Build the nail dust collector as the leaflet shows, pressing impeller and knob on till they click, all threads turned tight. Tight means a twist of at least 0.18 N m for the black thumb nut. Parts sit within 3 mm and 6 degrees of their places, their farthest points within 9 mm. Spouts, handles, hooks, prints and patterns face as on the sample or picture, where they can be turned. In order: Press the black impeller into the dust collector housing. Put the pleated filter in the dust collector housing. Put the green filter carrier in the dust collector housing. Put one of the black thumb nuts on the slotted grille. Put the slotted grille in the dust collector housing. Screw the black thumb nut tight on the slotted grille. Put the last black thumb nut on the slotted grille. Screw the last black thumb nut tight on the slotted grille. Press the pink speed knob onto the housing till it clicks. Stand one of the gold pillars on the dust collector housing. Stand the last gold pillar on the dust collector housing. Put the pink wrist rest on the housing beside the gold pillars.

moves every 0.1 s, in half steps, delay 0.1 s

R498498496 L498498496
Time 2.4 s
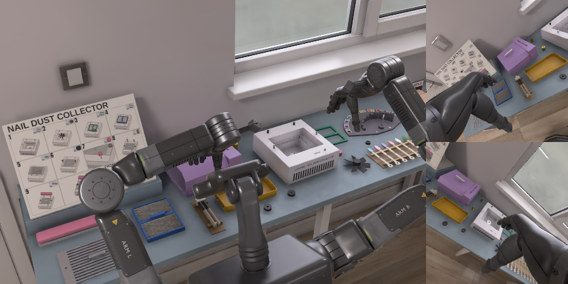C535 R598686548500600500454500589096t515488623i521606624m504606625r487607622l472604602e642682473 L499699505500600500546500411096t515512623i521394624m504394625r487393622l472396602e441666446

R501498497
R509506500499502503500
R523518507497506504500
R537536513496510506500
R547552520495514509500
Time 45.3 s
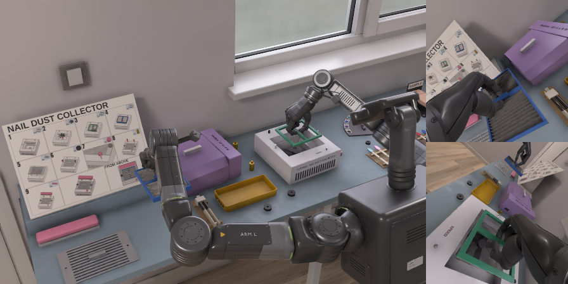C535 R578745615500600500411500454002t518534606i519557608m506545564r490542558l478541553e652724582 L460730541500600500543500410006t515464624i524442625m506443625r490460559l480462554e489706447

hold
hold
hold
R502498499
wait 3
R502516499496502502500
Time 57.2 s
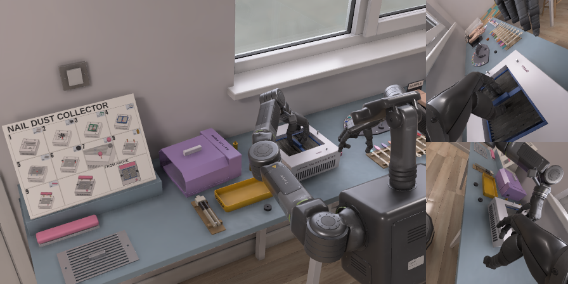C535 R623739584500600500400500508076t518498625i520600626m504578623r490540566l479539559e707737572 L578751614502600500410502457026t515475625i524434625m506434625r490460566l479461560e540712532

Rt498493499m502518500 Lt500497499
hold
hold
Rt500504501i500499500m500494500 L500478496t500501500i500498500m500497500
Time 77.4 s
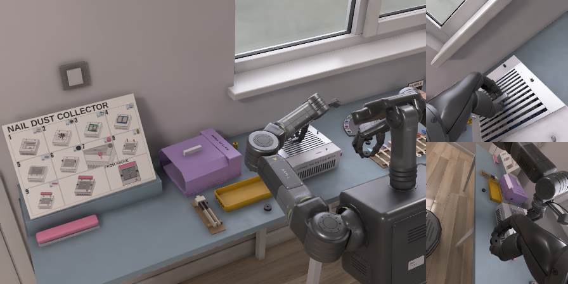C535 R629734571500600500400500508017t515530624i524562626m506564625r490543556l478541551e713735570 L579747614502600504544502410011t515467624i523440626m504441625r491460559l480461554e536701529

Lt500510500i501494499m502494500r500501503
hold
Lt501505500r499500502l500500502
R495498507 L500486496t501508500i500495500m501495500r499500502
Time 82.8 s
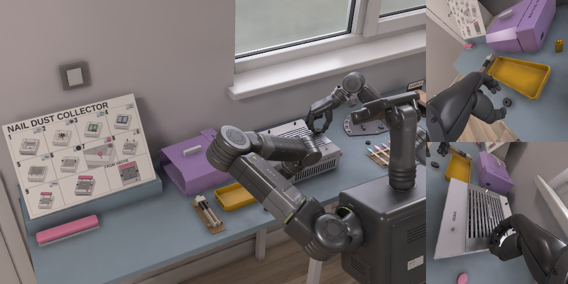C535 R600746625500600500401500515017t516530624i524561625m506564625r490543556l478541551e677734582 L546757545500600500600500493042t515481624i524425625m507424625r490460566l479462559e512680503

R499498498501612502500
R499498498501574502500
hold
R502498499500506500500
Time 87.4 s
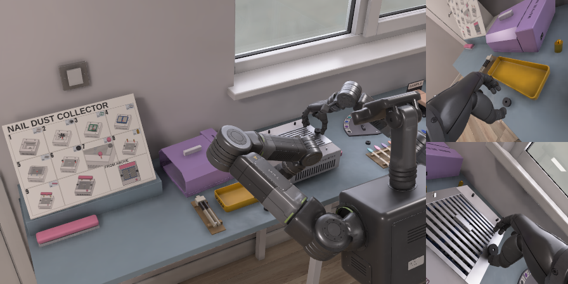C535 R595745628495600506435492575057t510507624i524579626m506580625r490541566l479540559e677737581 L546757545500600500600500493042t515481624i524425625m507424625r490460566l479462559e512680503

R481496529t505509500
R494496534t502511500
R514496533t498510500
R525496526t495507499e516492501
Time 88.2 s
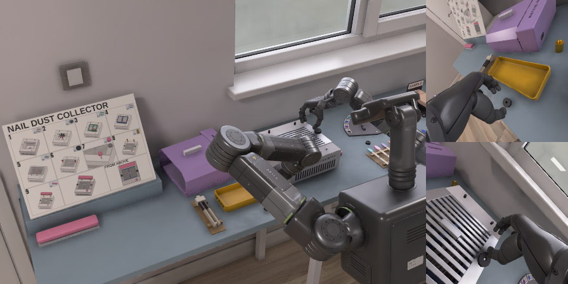C535 R595745635494600506435492575040t518525623i524579626m506580625r490541566l479540559e676735581 L546757545500600500600500493042t515481624i524425625m507424625r490460566l479462559e512680503

R504500463t498488501
R489500463t501487501
R471498472t504490501
R463498482t507494501
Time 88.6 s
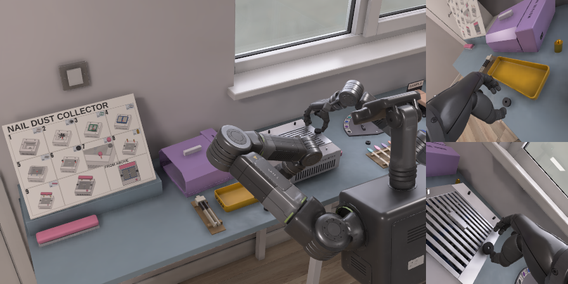C535 R598745630494600506435492576050t508514624i524579626m506580625r490541566l479540559e679737581 L546757545500600500600500493042t515481624i524425625m507424625r490460566l479462559e512680503

R462498500t508499501
R468498516t508505501
R481498529t506509501
R496498533t502512500
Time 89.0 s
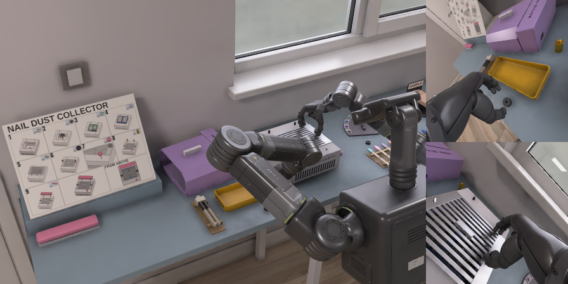C535 R591746629495600506435492575062t516503624i524579626m506580625r490541566l479540559e674736581 L546757545500600500600500493042t515481624i524425625m507424625r490460566l479462559e512680503

R514498533t499513500
R528498526t495511499
R538498511t492506500
R540498496t491500500
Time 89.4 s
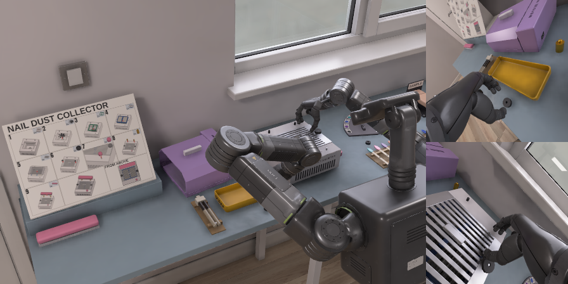C535 R591746635494600506435492575046t523518624i524579626m506580625r490541566l479540559e673735582 L546757545500600500600500493042t515481624i524425625m507424625r490460566l479462559e512680503

R532498478t492495500
R521500470t494491500 L501498497
R509500473t498489501
R504500485t501488501
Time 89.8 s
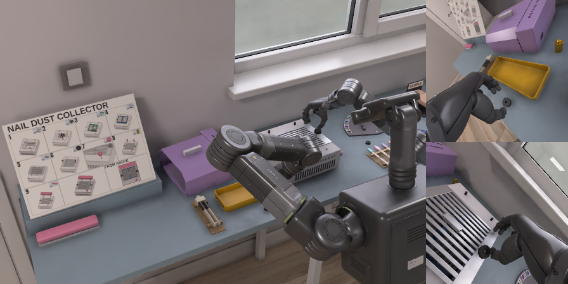C535 R598745633494600506435491576041t511523623i524579626m506580625r490541566l479540559e678736581 L546757545500600500600500493042t515481624i524425625m507424625r490460566l479462559e512680503

Rt503490501
Rt505493501
Rt504497500
R497498493t503502500
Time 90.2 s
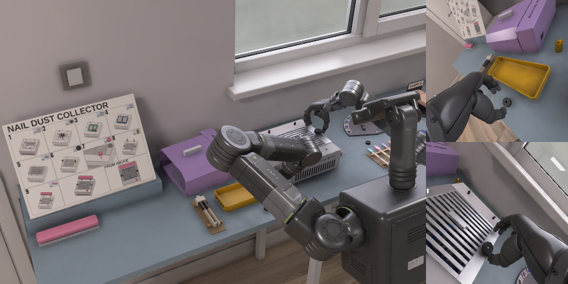C535 R598746631494600506435492575054t512511624i524579626m506580625r490541566l479540559e679737581 L546757545500600500600500493042t515481624i524425625m507424625r490460566l479462559e512680503

R489498481t502504500
R477498475t502505500
R468498480t504505500
R463498493t505507500
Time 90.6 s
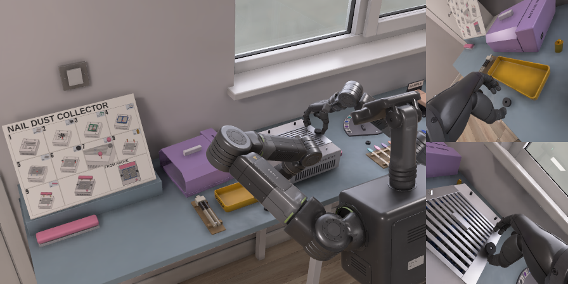C535 R597746629495600506435492575055t511510624i524579626m506580625r490541566l479540559e678737580 L546757545500600500600500493042t515481624i524425625m507424625r490460566l479462559e512680503

R465498510t506509500
R474498525t503511500
R490496536t500511500
R509498533
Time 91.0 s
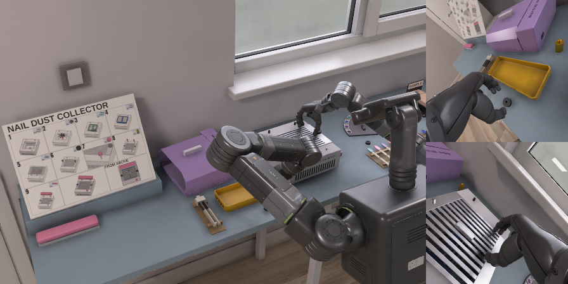C535 R590746630495600506435492575051t519513624i524579626m506580625r490541566l479540559e673736581 L546757545500600500600500493042t515481624i524425625m507424625r490460566l479462559e512680503

R523496525t497503500e512492503
R530496512t498497500e525496501
R536496501t497494500
R531500485t497492500
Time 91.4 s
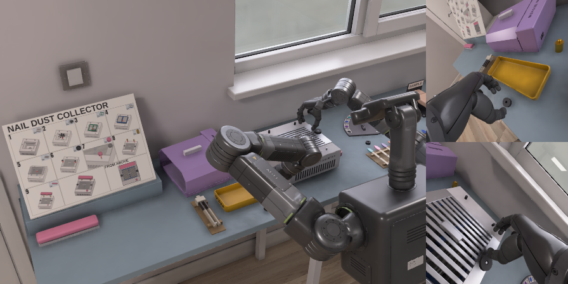C535 R593746636495600506435492576043t517521624i524579626m506580625r490541566l479540559e674735582 L546757545500600500600500493042t515481624i524425625m507424625r490460566l479462559e512680503

R524500471t498491500
R514500469t500489500
R505500478t502490501
Rt504492501
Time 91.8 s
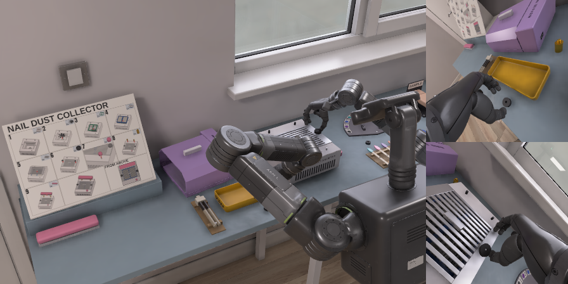C535 R598746632494600506435491575048t511517624i524579626m506580625r490541566l479540559e679736581 L546757545500600500600500493042t515481624i524425625m507424625r490460566l479462559e512680503

hold
Rt503499500
R498496496t503501500
R493496486t503503500
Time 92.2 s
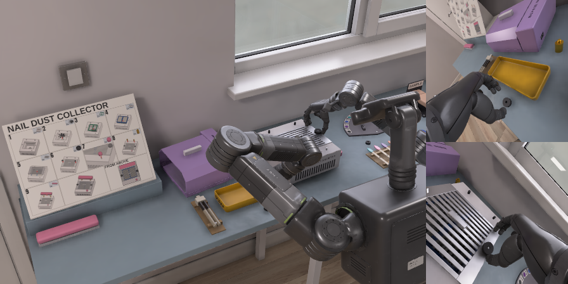C535 R598746631495600506435492575056t514509625i524579626m506580625r490541566l479540559e680737581 L546757545500600500600500493042t515481624i524425625m507424625r490460566l479462559e512680503

R484496476t502504500
R473498475t503504500
R464498486t504505500
R463498502t504507500
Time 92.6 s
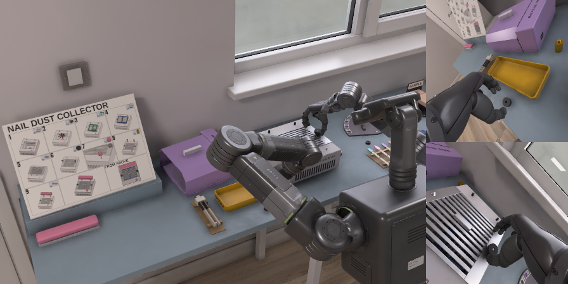C535 R595746628495600506435492575056t513508624i524579626m506580625r490541566l479540559e678737581 L546757545500600500600501493042t515481624i524425625m507424625r490460566l479462559e512680503

R468498517t504509500
R483498530t502510500
R498498534t499510499
R516498530t497506499
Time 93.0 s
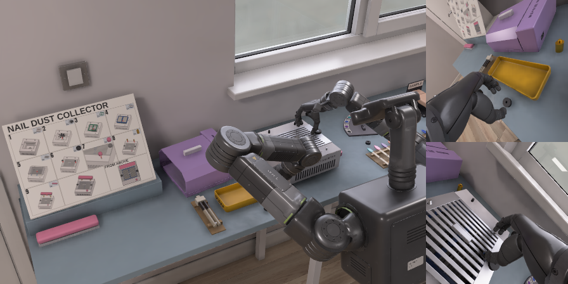C535 R590746632495600506435492575049t520516624i524579626m506580625r490541566l479540559e672736581 L546757545500600500600500493042t515481624i524425625m507424625r490460566l479462559e512680503

R528498522
R535496508t497499500
R535498494t496495501
R526498476t497494501
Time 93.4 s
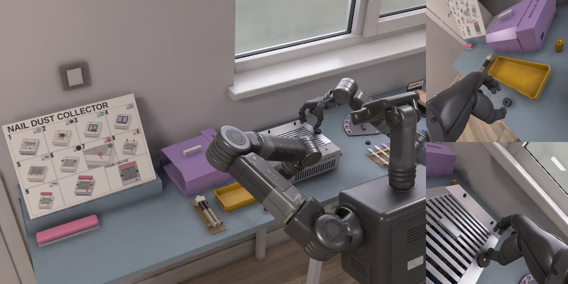C535 R595746636494600506435492576042t516522623i524579626m506580625r490541566l479540559e675735582 L546757545500600500600500493042t515481624i524425625m507424625r490460566l479462559e512680503

R518500467t498491501
R502500462t500490501
R486500462t503490501
R471498472t505492501
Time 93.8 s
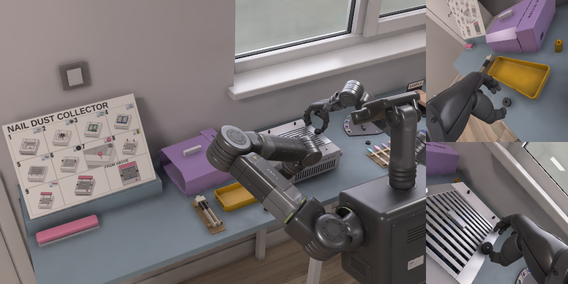C535 R598746631495600506435492575049t510515624i524579626m506580625r490541566l479540559e679737581 L546757545500600500600500493042t515481624i524425625m507424625r490460566l479462559e512680503

R463498482t507496501
R462498500t508501501
R464498513500498500500t508506500
R464492517500486500500t506509500
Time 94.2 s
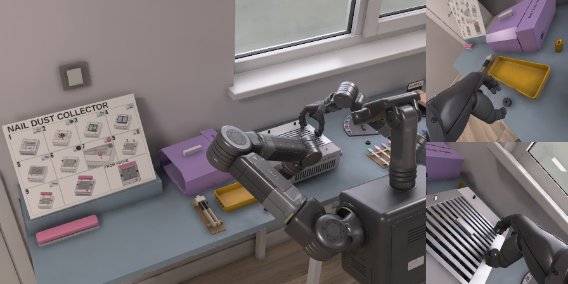C535 R592746629495600506435492575061t515503625i524579626m506580625r490541566l479540559e675737581 L546757545500600500600500493042t515481624i524425625m507424625r490460566l479462559e512680503

R466486512499472498500t502512500
R474476506497462499500t499510500
R489472496497460499500t497504500
R522478490499460498500t496500500
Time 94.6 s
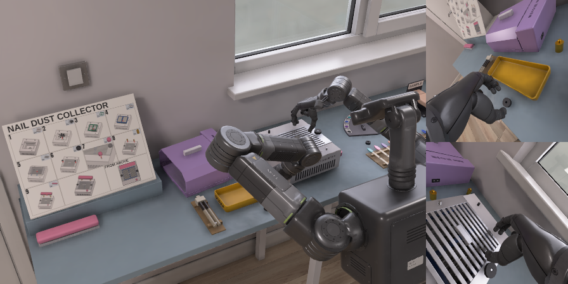C535 R586744631495600503422494562049t519515625i524579626m506580625r490541566l479540559e669734582 L546757545500600500600500493042t515481624i524425625m507424625r490460566l479462559e512680503

R550490485498460496500
R572500483498460496500e555500498
R571502482498460496500
R545510483498462496500
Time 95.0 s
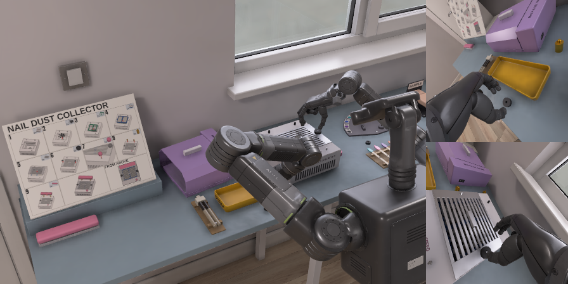C535 R596742629497600501408496539050t515515625i524579626m506580625r490541566l479540559e675732582 L546757545500600500600500493042t515481624i524425625m507424625r490460566l479462559e512680503

R517518485497460495500
R498520487497460495500
R497512488500456496500
R498504492501442497500
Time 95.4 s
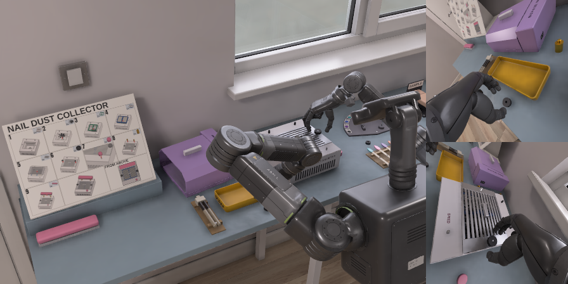C535 R600746626499600500401500513050t515515625i524579626m506580625r490541566l479540559e677733582 L546757545500600500600500493042t515481624i524425625m507424625r490460566l479462559e512680503

R499498494500424500500
R498496496500412500500
R499496498500414500500
R499496498502442499500
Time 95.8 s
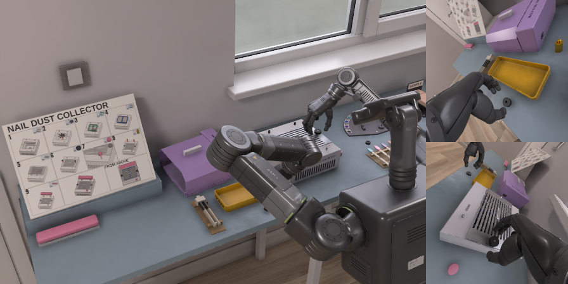C535 R600746625500600500407500464050t515515625i524579626m506580625r490541566l479540559e668728583 L546757545500600500600500493042t515481624i524425625m507424625r490460566l479462559e512680503

hold
hold
R504498498500500500500
hold
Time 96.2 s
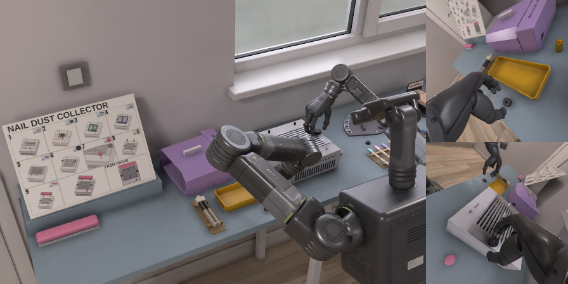C535 R599746625500600500415500447050t515515625i524579626m506580625r490541566l479540559e661722584 L546757545500600500600500493042t515481624i524425625m507424625r490460566l479462559e512680503

hold
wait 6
R501500497t500505500i500495500m500495500
R501502497
Ri500494500m500495500
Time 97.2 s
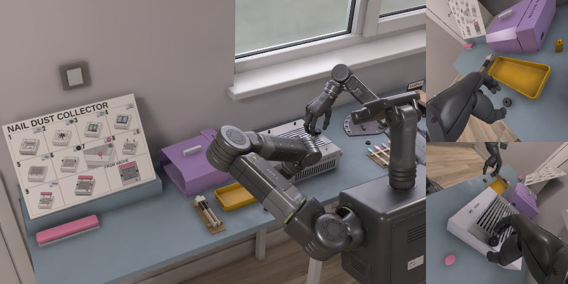C535 R600746625500600500415500447048t515515625i524579626m506579625r490541566l479540559e661722584 L546757545500600500600500493042t515481624i524425625m507424625r490460566l479462559e512680503

Rt500505500i500494500m500495500
Ri500494500m500495500
Rt499505500i500494500m500495500
Rt499505500i500494500m500495500
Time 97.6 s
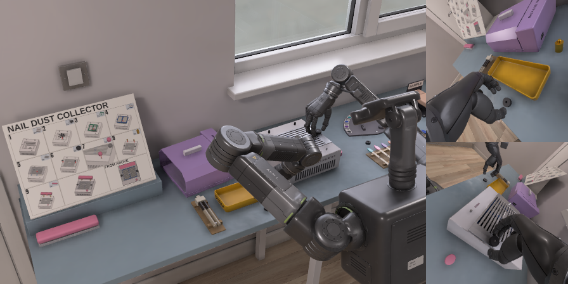C535 R600746625500600500415500447035t516521625i524571626m506572625r490541566l479540559e661723584 L546757545500600500600500493042t515481624i524425625m507424625r490460566l479462559e512680503

R501500497t500505500i500494500m500495500
R501502497t500506500i500493500m500495500
R501504497500518500500t500506500i500493500m500495500
R502504499502558499500t500503500i499499500m500495500
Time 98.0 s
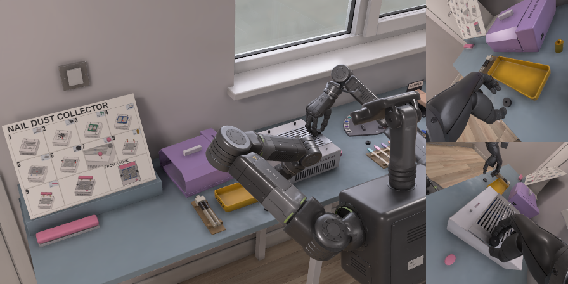C535 R599747625500600500415500447023t515527625i524564626m506566625r490541566l479540559e661723583 L546757545500600500600500493042t515481624i524425625m507424625r490460566l479462559e512680503

R502504499502594499500t500501499i499500499m500495500
R502504499500612500500t502513497i498493498m500495498r500500499
R502504499500614500500t503524492i498486496m500490495r500500497l500500498e573538490
R502504499500616500500t505534487i497481494m499486493
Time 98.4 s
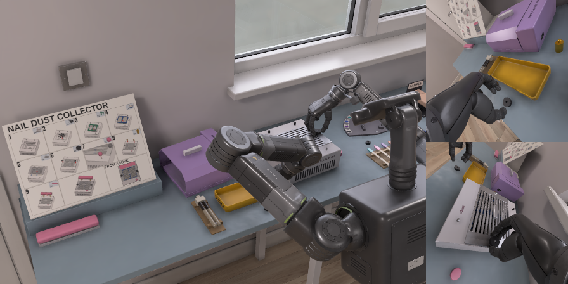C535 R599747625501600500400501495020t514528625i524563626m506563626r490541566l479540559e673732582 L546757545500600500600500493042t515481624i524425625m507424625r490460566l479462559e512680503

R502504499502616499500r500500497l501500497
R502504499502616499500m499485493r500500497
R503502501502596499500t508532487l501501498
R503502501500558500500t510532487r500500497l500500498
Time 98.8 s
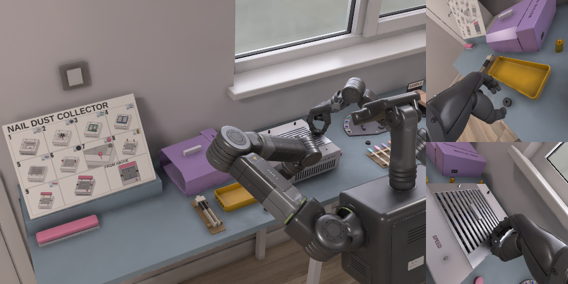C535 R599747625500600500423500564016t511530624i525560626m506563625r490541563l479540556e681735581 L546757545500600500600500493042t515481624i524425625m507424625r490460566l479462559e512680503

hold
Rt512532487r500501497l500500498
R503502501501502497500
hold
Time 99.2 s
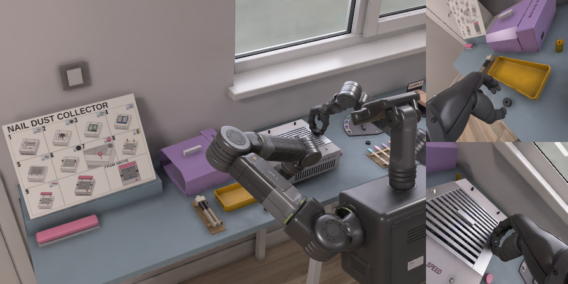C535 R599747625500600500442500581016t510530624i525559626m506563625r490541560l479540554e679735581 L546757545500600500600500493042t515481624i524425625m507424625r490460566l479462559e512680503

Rr500501498l500501498
R503502501499506498500
R503504501499542498500t512532486i496484493r500501498
R503504501499578498500
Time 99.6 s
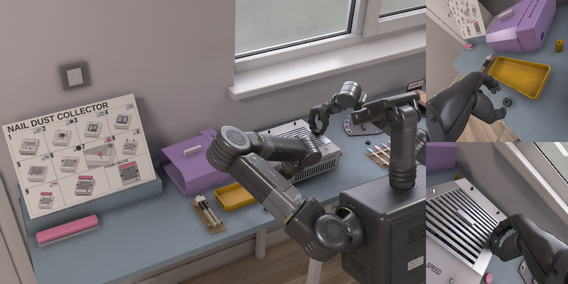C535 R599747625500600500443500582016t511530624i525560626m506562625r490542557l478541552e679735581 L546757545500600500600500493042t515481624i524425625m507424625r490460566l479462559e512680503

R503502501502572499500
R503502501502538499500
hold
R504502500499504498500
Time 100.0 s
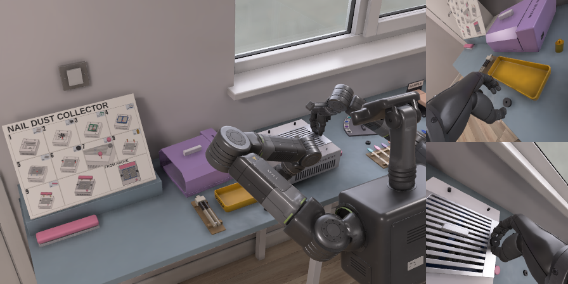C535 R599747625500600500477500597016t511530624i525559625m506562625r490542556l478541551e673735582 L546757545500600500600500493042t515481624i524425625m507424625r490460566l479462559e512680503

Rt513532487r499501499l500501500
hold
R504502500499522498500
R504502500499564498500t514533486i496483493
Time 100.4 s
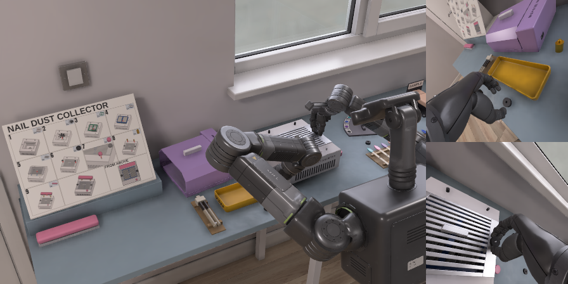C535 R599747625500600500479500598016t512530624i525560625m506562625r489543556l478542551e672735582 L546757545500600500600500493042t515481624i524425625m507424625r490460566l479462559e512680503

R502502499501582497500
R504502498501558497500
hold
hold
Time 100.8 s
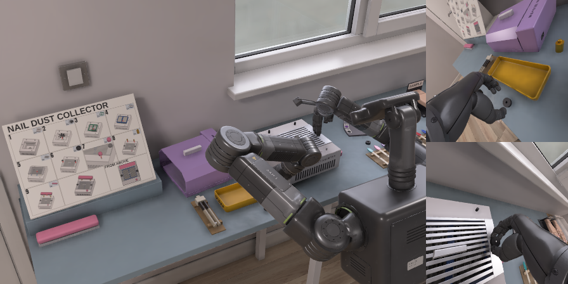C535 R599747625500600500517500599016t511530624i525559625m506563625r489543556l478542551e663734582 L546757545500600500600500493042t515481624i524425625m507424625r490460566l479462559e512680503

hold
R504502498500532500500t515533486e491462509
R501502497500562500500e487406515
R504502498499576498500e478376515
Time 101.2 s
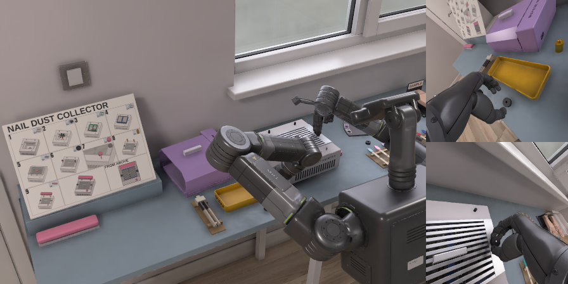C535 R599747625500600500528500596016t511531624i525559625m506563625r489543556l478542551e663732582 L546757545500600500600500493042t515481624i524425625m507424625r490460566l479462559e512680503

R506502499499554498500t517532486m499483492e481412507
hold
R506502499500510500500
hold
